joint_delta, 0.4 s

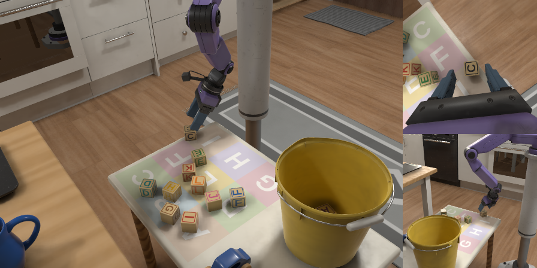R joints 34 -26 115 109 32 -62 -135, 228 -191 75, 15 -49 -86, -95 -30 0, 68. Camera 1220 34 797, -78 -16 -61, -14 99 -8

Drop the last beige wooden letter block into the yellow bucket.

R571521517404457592444500
